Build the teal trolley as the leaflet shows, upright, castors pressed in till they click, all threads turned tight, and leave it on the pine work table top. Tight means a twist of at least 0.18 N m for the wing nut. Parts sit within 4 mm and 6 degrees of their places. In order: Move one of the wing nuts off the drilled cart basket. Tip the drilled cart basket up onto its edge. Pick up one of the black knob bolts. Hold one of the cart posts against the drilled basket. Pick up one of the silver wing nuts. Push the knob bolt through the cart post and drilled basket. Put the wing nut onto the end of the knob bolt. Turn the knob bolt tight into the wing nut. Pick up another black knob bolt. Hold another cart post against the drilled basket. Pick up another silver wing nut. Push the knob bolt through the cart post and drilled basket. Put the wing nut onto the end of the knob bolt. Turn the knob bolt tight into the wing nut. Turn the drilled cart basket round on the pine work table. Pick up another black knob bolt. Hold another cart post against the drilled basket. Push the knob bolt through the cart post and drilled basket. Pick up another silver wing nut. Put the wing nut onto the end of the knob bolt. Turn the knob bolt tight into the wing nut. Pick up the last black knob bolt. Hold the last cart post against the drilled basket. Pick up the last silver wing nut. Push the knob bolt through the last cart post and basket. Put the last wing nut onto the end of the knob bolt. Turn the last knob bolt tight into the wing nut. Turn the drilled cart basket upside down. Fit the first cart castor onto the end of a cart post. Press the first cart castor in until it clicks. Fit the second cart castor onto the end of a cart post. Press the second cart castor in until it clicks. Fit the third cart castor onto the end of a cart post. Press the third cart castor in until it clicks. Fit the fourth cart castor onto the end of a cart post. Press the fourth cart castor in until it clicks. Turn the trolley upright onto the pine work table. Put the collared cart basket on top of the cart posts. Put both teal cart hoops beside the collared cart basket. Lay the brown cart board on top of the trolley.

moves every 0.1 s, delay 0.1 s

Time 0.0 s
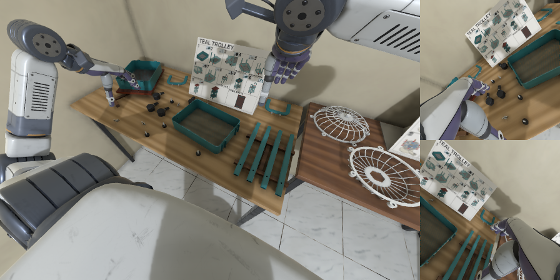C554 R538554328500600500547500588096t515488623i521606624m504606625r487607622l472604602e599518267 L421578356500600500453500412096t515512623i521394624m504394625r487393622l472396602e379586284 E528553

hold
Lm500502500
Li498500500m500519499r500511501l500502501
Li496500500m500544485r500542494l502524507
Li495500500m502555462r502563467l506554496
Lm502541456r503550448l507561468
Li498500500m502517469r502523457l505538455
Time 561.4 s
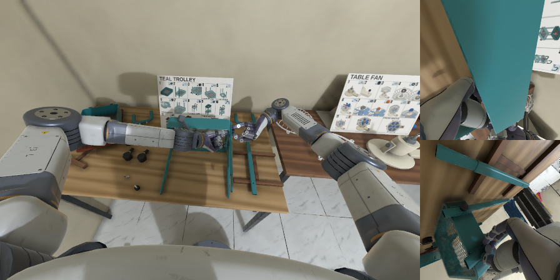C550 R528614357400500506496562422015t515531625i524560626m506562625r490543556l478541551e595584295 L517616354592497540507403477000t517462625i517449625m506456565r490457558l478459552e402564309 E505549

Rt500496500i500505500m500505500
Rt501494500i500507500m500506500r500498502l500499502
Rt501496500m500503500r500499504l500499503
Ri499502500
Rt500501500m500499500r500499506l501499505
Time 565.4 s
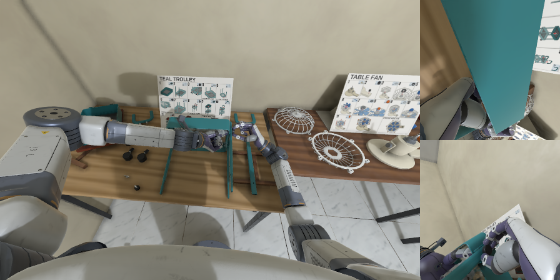C550 R528615357400500506505440580015t515530624i523559625m506561625r490540564l479539557e574630255 L517616354592497540507403477000t516462624i517449625m506456565r490457558l478459552e402564309 E505549

Ri500496499r500500497
Rt501508498r500500497l500500498
R500500500491500501500r500500497l500500498
R500500500478500501500i499496499m500496498r500500497l500500498e523497488
R500500500469500502500l500501498
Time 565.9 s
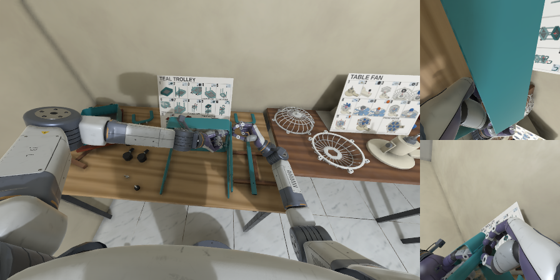C550 R528615357400500506505449586015t515530624i524559625m506561625r491540560l479539554e575630254 L517616354592497540507403477000t516462624i517449625m506456565r490457558l478459552e402564309 E505549

R500500500464500502500t501509498r499501498l500501498
R500500500462500502500m500495498e560472501
R500500500463500503500t502507498m500495498l500501499
R499500500463500503500i499497499r500501499l500501499
R499500500464500502500
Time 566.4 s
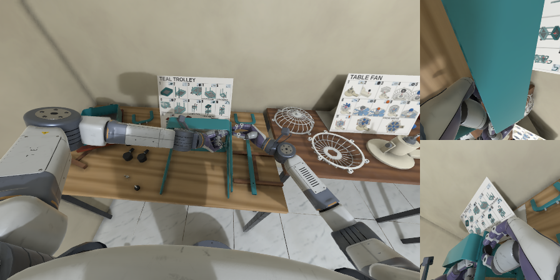C550 R528615357400500506506519598015t514530624i524558625m506561625r490541557l478541552e607614255 L516616354592497540507403477000t517463624i517449625m506456565r490457558l478459552e402564309 E505549

R500500499463500502500t503509498r500502499l500501499
R500500499462500502500
R500500500458500503500
R500500500454500503500e503470528
R500500500451499503500t502506499
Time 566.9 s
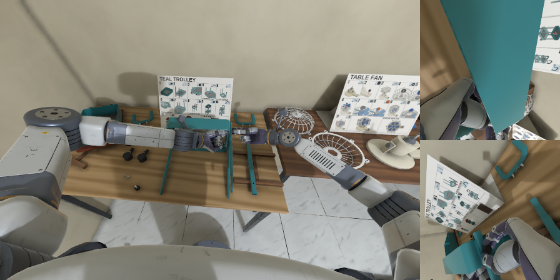C550 R528615357400500507503582557015t515531624i524559625m507561625r490542556l478542551e619592269 L517616354592497540507403477000t517463624i517449625m506456565r490457558l478459552e402564309 E505549

R500500500450499503500
R500499500449499503500
R500499500450499503500t502508498
R500499500450499503500t502509497i499495498
R500500500450499503500t502510497
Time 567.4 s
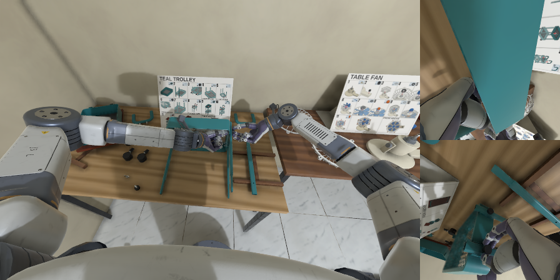C550 R528615357400500506498594467015t516531624i524559625m507561625r490543556l478542551e608585285 L517616354592497540507403477000t517463624i517449625m506456565r490457558l478459552e403564309 E505549

R500500500456499502500t502510497m499494498e467493528
R500499500464499502500r500501499
R500499499477500502500t502508498m500495498
R500500499490500501500t501506498i499496499m500496498
Rt501506499
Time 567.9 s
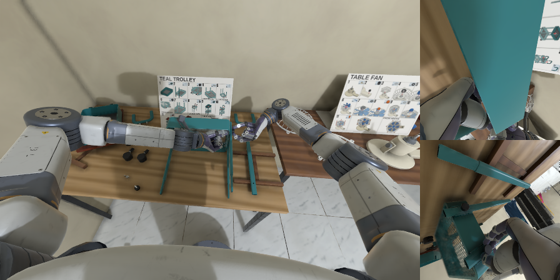C550 R528615357400500506495562422015t516531624i524559625m506561625r490543556l478542551e595584295 L517616354592497540507403477000t517463624i517449625m506456565r490457558l478459552e403564309 E505549

Rm500496499
Rt500506499
Rt500503499i500498499m500498499
Rt500500499i500501500m500500499
R499500500508500500500t500498500i500503500m500503500
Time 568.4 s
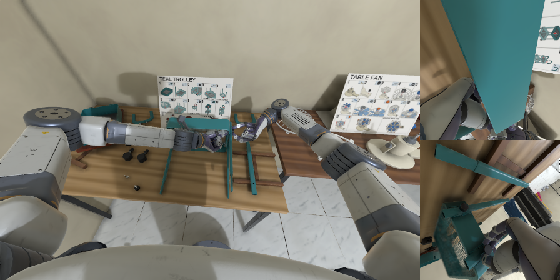C550 R528615357400500506496562422016t516530624i524560625m506561625r490543556l478542551e595584295 L517616354592497540507403477000t517463624i517449625m506456565r490457558l478459552e402564309 E505549

R500500500520500499500t500496500i500504500m500504500
R500500500533500498500
R500500500543500497500t500499500e534501474
R500500499548501497500i500502500m500503500r500500501
R500500499550501497500
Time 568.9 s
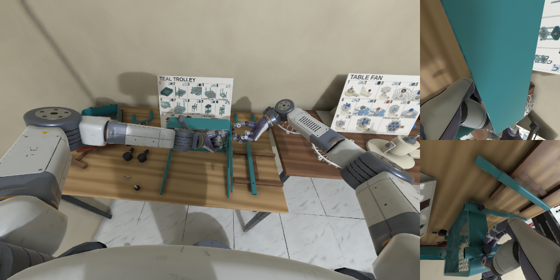C550 R527615357400500505498594466023t516527624i524564625m506565625r490543556l478542551e605584288 L517616354592497540507403477000t516462624i517449625m506456565r490457558l478459552e402564309 E505549

R501500500550500497500i500503500r500499502l500499501
R501500500550500497500t499500500r500497504l501498505e520511469
R500500500550501497500r500496505l500498504
R500499500550501497500t499499500r500499506l501498506
R500500500546500497500r500500504
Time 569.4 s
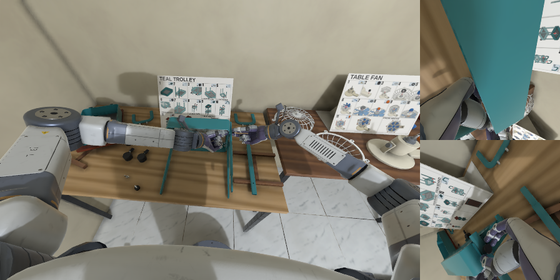C550 R527614357400500505503583556025t515527624i524567625m506567625r490540561l478540555e618590271 L517616354592497540507403477000t516462624i517449625m506456565r490457558l478459552e402564309 E505549

R500501500541500498500r500501503l501500504
R499500500538500499500r500500502
R498499500537501499500i500498500l500500501 Lt500490497
R499501500536501499500 Li501505498
R499501500535500499500 Lt499491497
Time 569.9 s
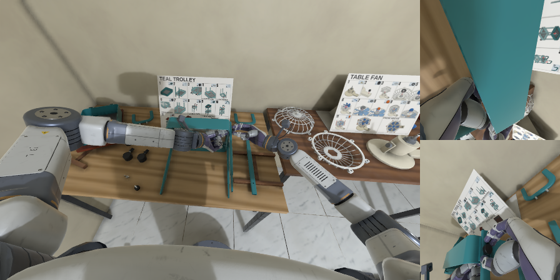C550 R528614357400501506506521598026t515526624i524567625m506567625r490540565l479539560e612609257 L516616354592497540507403477000t516462624i517449626m506456565r490457558l478459552e402564309 E505549

R499502500537500498500
R499502500539500498500
R500502500537500499500
R499501500533500499500
R499501499524500499500
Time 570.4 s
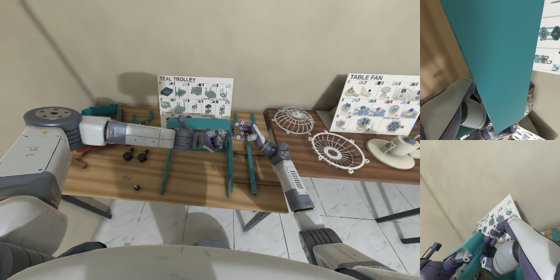C550 R528615357400501506505455589026t515526624i524567625m506567625r490540565l479539560e582629252 L517616354592497540507403477000t516462624i517449625m506456565r490457558l478459552e403564309 E505549

R500500499511500500500r500500501
R500500500
hold
Ri500498500
Rt500504501i500495500m500496501
Ri500495500
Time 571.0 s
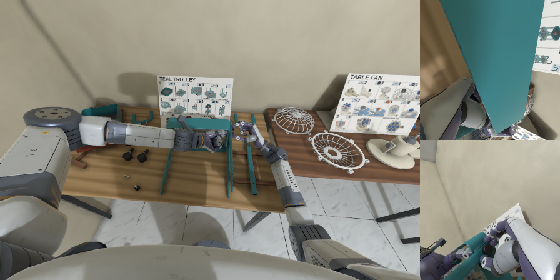C550 R528615357400500506505442581026t515526624i524566626m506567625r490540566l479539560e575630255 L517616354592497540507403477000t516462624i517449625m506456565r490457558l478459552e402564309 E505549

Rt500504500i500494500m500495500
Rt500506500i500494500m500494500 Lt500490497
Rt500506500i500494500m500494500 Lt500491497
Rt501503499i500498499m500499499
Rt501508497i499498498m500498498r500500499l500500499 Lt500490497
Rt501512496i499496498m500496497r500500497l501500497 Lt500488497i501507498m500500499
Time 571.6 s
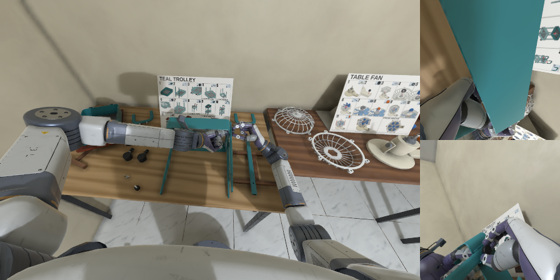C550 R528615357400500506505442581016t515530625i524559626m506562626r490540566l479539560e575630255 L516616354592497540507403477000t516462624i517449625m506456565r490457558l478459552e402564309 E505549

Rt501509497i499496499m500496498 Lt500491497i501505498
Rr500500497l501501497
Rr500500497l500500497 Lt500490497i501507498
Rr500500497 Lt500491497i500505498
R500500500492500500500r500500497l500500498 Lm500500501
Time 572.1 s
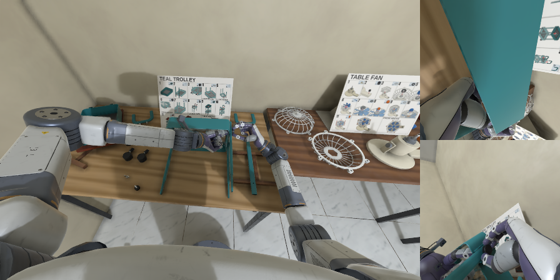C550 R528615357400500506505442581015t514531624i524560625m507562625r490540561l479539555e575630255 L517616354592497540507403477000t516462624i517449626m506456564r490457558l478459552e402564309 E505549

R500500500480500501500
R500499500471500502500t502509498r500501497l500501498e536493487
R500499500465500502500
R499500500462500502500
R499500500462500503500t504508498m499495498r499501499l500501499
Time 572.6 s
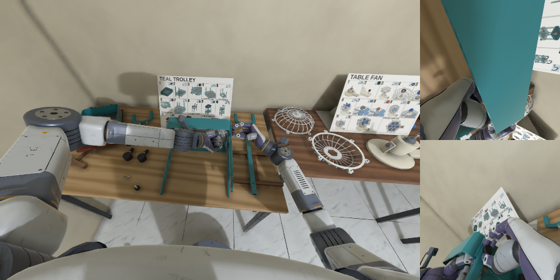C550 R528615357400501505505485599015t513531624i524559626m507563625r491541558l479540552e589627251 L516616354592497540507403477000t517462624i517449625m506456565r490457558l478459552e402564309 E505549

R499500499464500503500 Lt499492497
R499501499464500502500t504510498i499496499m499494498r499501499l500501499 Lt499490497m500500499
R499500500462500502500t504511497i499495498r500501499 Lt499491497
R499501500461500502500t504512497m500493498e525452527
R499501500458500502500r500501499
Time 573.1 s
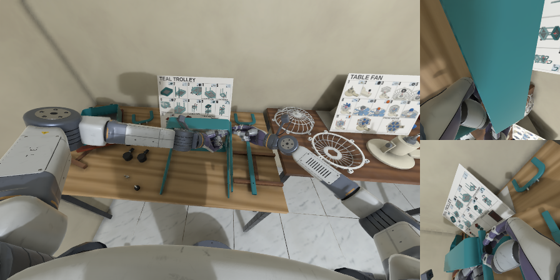C550 R528615357400499506505557582014t515532624i524559625m506562625r490542556l478541551e617599263 L516616354592497540507403477000t517462624i517449625m506456564r490457558l478459552e402564309 E505549

R499500500452500502500t503511497m500494498 Lm500500501
R499500500449499503500
R500500500450499503500
R500500500450500503500
R500499500450500503500t501510498m500495498
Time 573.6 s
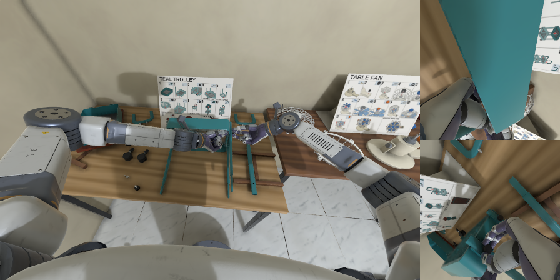C550 R528615357400500506501599513014t516532624i524559625m506562625r490543556l478541551e616588275 L517616354592497540507403477000t517463624i517449625m506456565r490457558l478459552e402564309 E505549

R500499499450499503500t501508498i498495499m500496498e473489533
R499500499450499503500i498496499
R499499500456499503500t502509497m500495498
R499499500465499503500t502509498
R499499499477499502500t502510497i499495498
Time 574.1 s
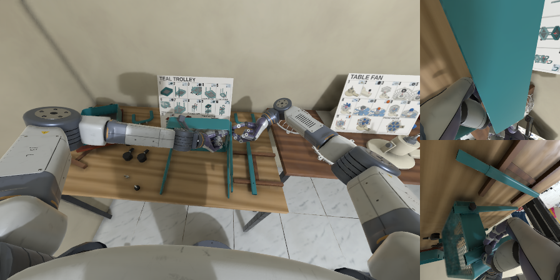C550 R528615357400500506496569428014t515531624i524560626m506562625r490543556l478541551e597584294 L517616354592497540507403477000t517463625i517449625m506456565r490457558l478459552e402564309 E505549

R499499499490500501500t501511497i499494498m500494498
hold
Lt498489497
Lt498490497
Rt501505499i499497499m500497499
Rt500499500i500501500m500501500 Lt498489496
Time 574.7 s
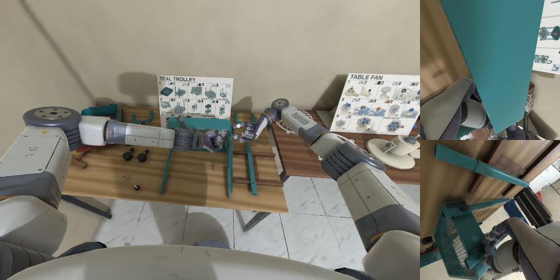C550 R528615357400500506495562422014t515531624i524560625m507562625r490543556l478541551e595584295 L516616354592497540507403477000t517463625i517449625m506456565r490457558l478459552e402564309 E505549

R499500500508500500500t500498500i500503500m500503500 Lt498490497
R499500500521500499500t500496500i500504500m500505500
R500500499534500497500t500496500i500504500e530498481
R500500499544500497500t500497500m500505501
R500501500548500497500m500504501 L501500499
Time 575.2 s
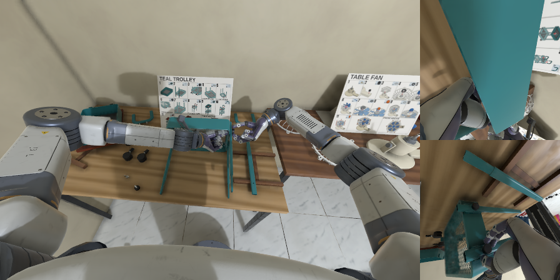C550 R528614357400500506497587450023t515527625i524564625m507565624r490543556l478541551e602584291 L516616354592497540507403477000t516462625i517449625m506456565r490457558l478459552e402564309 E505549

R500500500550500497500i500502500r500500501
R501500500551501497500m500500501r500497503l501498503 Li501505498
R501500500550501497500i500502500m500499500r500498506l501498505e521511468
R501500500550500497500r500499504l500499504 Lt500490497
R501500500550500497500r500500503l500500502 Lt500489496i501506498m500500499
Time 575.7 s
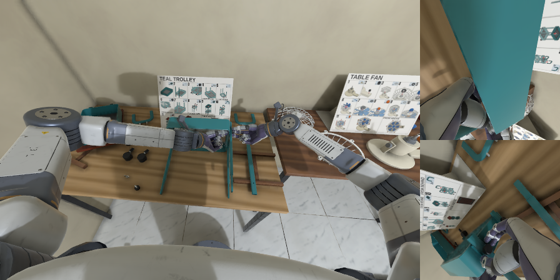C550 R527614357400500505502591541026t515526624i524567625m507568625r490540560l479539555e617589274 L516616354592497540507403477000t516462625i517449625m506456565r490457558l478459552e402564309 E505549

R501501500547501498500r500500502l500500502 Lt500488496i501507498r499500499
R501500500541501498500r500500502 Lt500487495i501509497m500499498l500499499
R499499500538501499500r500500502l500500502 Lt500485495i502511496
R498498501536500499500i500498500r500500502l500500502 Lt500484494i502513495r500499499
R498502500535500498500i500499500r500500502
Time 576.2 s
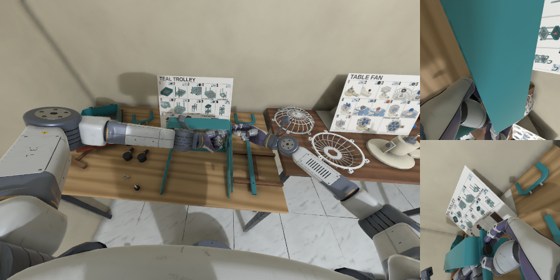C550 R528614357400501505505533594027t515526624i524568625m507567625r490540564l478539558e615604260 L516616354592497540507403477000t516461624i517448626m506455563r489457557l478458551e402564309 E505549

R498501500535500499500i500499500l501500501 Li503515494
R499502500536500499500
R499502500539500499500
R499502500538500499500 Lt500490496i500510496m500500499r500500499
R499502499535500499500t500501500i500501500 Lt499494498i498507498
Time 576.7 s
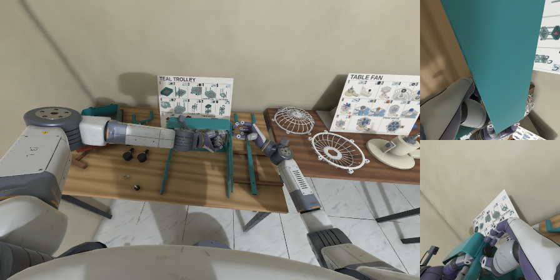C550 R528614357400501506505465594026t515526624i524566625m507567625r490540565l479539559e587628251 L517616354592497540507403477000t516460624i519448626m506455563r490457556l478458551e402564309 E505549

R499501499526500499500 Li499507498m500501501r500501501
R499500500514500500500 Lt500494498l501501501
R499500500 Lm500501502
hold
Rr500500501
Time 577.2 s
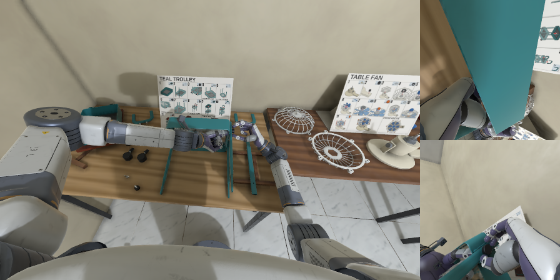C550 R528614357400500507505438578026t515527624i524567625m507567625r490540565l479539559e573630256 L517616354592497540507403477000t516461624i516448626m506456564r490458557l478459552e402564309 E505549

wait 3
Lt501491497i502508497
Lt501490497i502510497m500499499
Rm499501501 Lt500491497i501508497r500499499l500499499
Lt500493498i500506498l500499500
R499500500 Lm500500501r499500500
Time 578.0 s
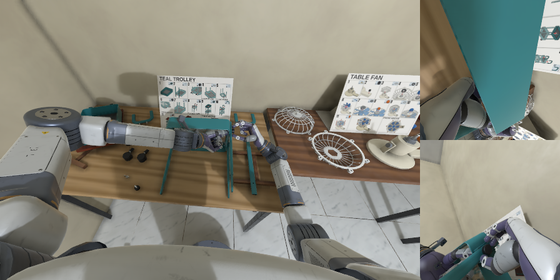C550 R528615357400500507505438578026t515527624i524567625m506567625r490540566l479539559e573630256 L517616354592497540507403477000t516461624i517448626m506455564r490457557l478459552e402564309 E505549

Lt500492497i501509497r500501500
Rt500505500i500495500m500495500l500500501 Lt501490497i502512496m500501500
Lt501489496i503513495m500500499r500500499l500500499
Rt500505500i500495500m501495500 Lt501490497i502511496r500499499
R498500499t500505500i500495500m501495500 Lt500492497i501509497m500499499
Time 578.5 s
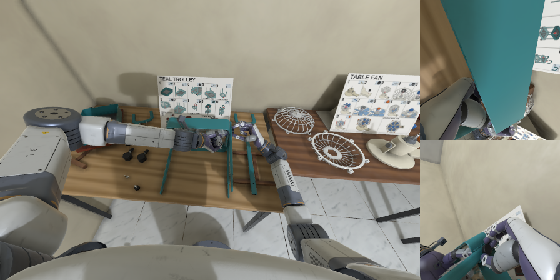C550 R528615357400500507505438578018t515530625i524563625m506563625r490540566l479539560e573630256 L517616354592497540507403477000t517460624i518448626m506455564r490458556l478458551e402564309 E505549

Rt500501500i500495500m500495500 Lt500494498i500507498l501500500
Rt500504499i500499500m500499500 Lm500500501r500500501l501500501
Rt501508497i499498498m500498498r500500498l500500498 Lt500492498i501509497
R498500500t501513496i499496498m500496498r500500497 Lt500494498i501508497m500501500
Ri499495498l501500497 Lt500493497
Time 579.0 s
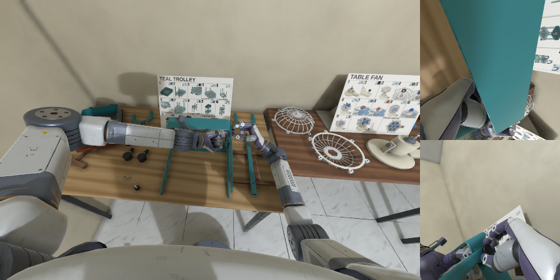C550 R528615357400500507505438578015t515531624i524562625m507562625r490540565l479539558e573630256 L517616354592497540507403477000t516461624i516447626m506455564r490457557l478458552e402564309 E505549

Rr500500497 Lt500493498
Rm499495498r500500497l501501498 Lm500500501l500501500
Rt502511497r500500497l500500498
R499499500498500500500 Lt500494498
R499499500488500501500r500500497l500500498 Lt500492497i501509497
R499499500477500502500e524498487 Lt501491497i502511497m500500499l501499500
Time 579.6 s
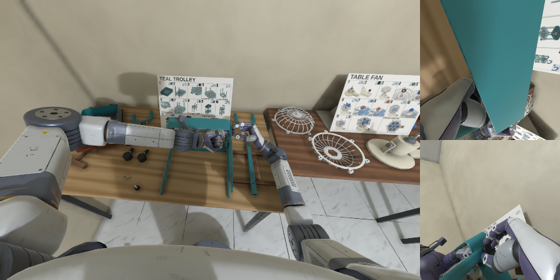C550 R528615357400500506505444583015t514532624i524561625m506561625r490540560l479540555e575630254 L517616354592497540507403477000t516460624i516447626m506455565r490457557l478459552e402564308 E505549

R499499499468500502500r500501497l500501498 Lt500492497i501509497
R499499500463500502500 Lt500491497i502511496r500500499
R498499500462500503500t508511497l500501498 Lt500489496i502513495l500500499
R498499500463500503500i499495499m500494498r500501499 Lt500488496i502514495
R498500500464500502500e558451519 Lt500486495i503515494m500499499
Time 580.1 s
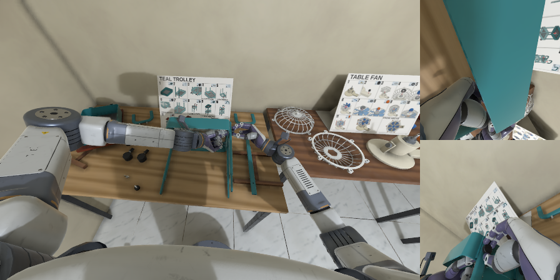C550 R527615357400500505505506600014t512532624i524561625m506562625r490541557l478541552e601620253 L516616354592497540507403477000t517460624i516447626m506456564r490457556l478458551e402564309 E505549

R498499500464500502500
R498500499463500502500r499501499l500501499
R499501499462500502500 Li501515494
R499500500457499502500
R499500500452499502500
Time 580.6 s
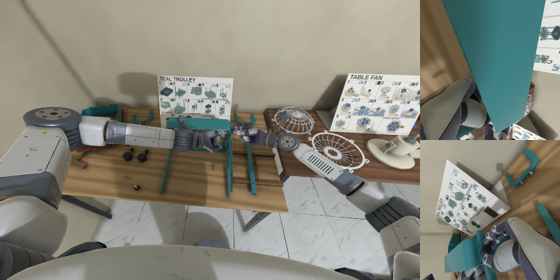C550 R527615357400499506504570571014t515532624i524561625m506561625r490542556l478542551e618595266 L516616354592497540507403477000t517460624i516448626m506455563r490457556l478458551e402564309 E505549

R499500500450499502500
R499500500449499502500t504511497i498495498m500496498r500501500
R500499501448499503500i498494498
R500499501449499503500e476486535
R500500500449499503500t502512497m500497499 Lt500488496i503514495
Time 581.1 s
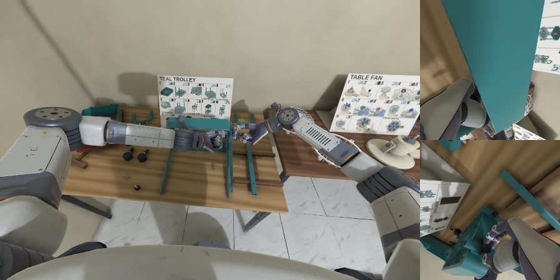C550 R527615357400500507499600494014t516532624i524561625m506560624r490543556l478542551e614587279 L517616354592497540507403477000t517460624i516448626m506455563r490457556l478458551e402564309 E505549

R500500500450499503500 Lt500486495i503515494
R500499500455499503500 Lt499488496i502514495
R499499500464499502500 Lt499491497i500511496
R499500500478499502500 Lt499493498i500508497
R499500500491500501500 Lt499491497i501508497m500501501
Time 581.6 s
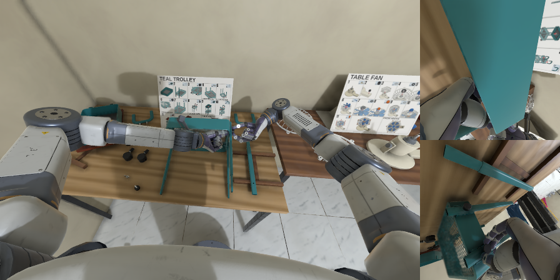C550 R528615357400501506496565425014t515532624i524561625m506560625r490543556l478542551e598584294 L517616354592497540507403477000t517461624i517449626m506455563r490457556l478458551e402564309 E505549

Lt499489496i501509497
Lt500487495i502510496
Rt502510497i499494498 Lt499486495i502512496m500500499
Rt501505499i500497499m500499499 Lt500484495i503513495
R499500500501499500500t500499500i500501500m500501500 Li502513495
R499500500509499500500t500497500i500503500m500503500
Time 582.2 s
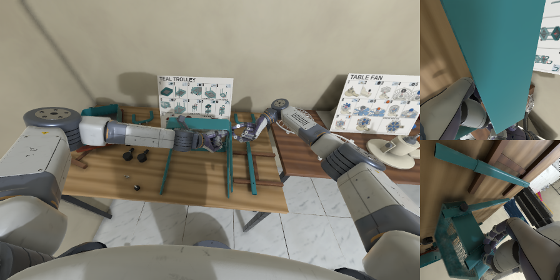C550 R527615357400500506496562422015t515531624i524561625m506561625r490543556l478542551e595584295 L516616354592497540507403477000t517461624i518448626m506455563r490457556l478458551e402564309 E505549

R499500500520500499500t500496500i499505500m500505500 Lt499486494i501515494
R500500500532500498500e528499482
R500500500542500498500t500498500i500503500
R500500499546500498500m500503501
R500499499547500498500m500503502
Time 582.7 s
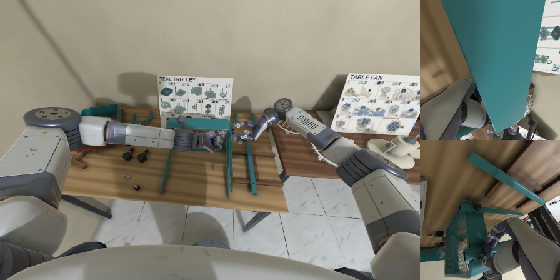C550 R527615357400500505498590457023t515527624i523566625m506564624r490543556l478542551e605584288 L517616354592497540507403477000t517460624i517448626m506455562r490457556l478458551e402564309 E505549

R501499500547500497500m500502501r500498503l500498503e525507470
R501500501547501497500r500497504l500499503 Lt500487495
R501500500547501498500r500498507l501498506 Lt499489496i501513495
R501500500547500498500l501499503
R501500500547500497500m501500500r500499503e505520474 Lt500487495i503514494
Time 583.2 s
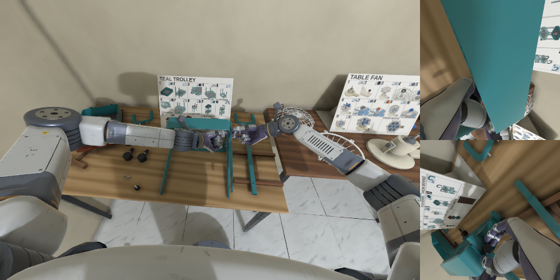C550 R527615357400500505502586550026t515527624i524567625m506567625r490540562l478540555e618593269 L517616354592497540507403477000t517460624i516448626m506455562r490457556l478458551e402564309 E505549

R501500500545501498500r500500502l500500502 Lt500486495i503516494
R500499501540501499500r500500502e483542473
R498499500534501499500
R499500500522501499500i500498500r500500501l501500501
R499501500509500500500
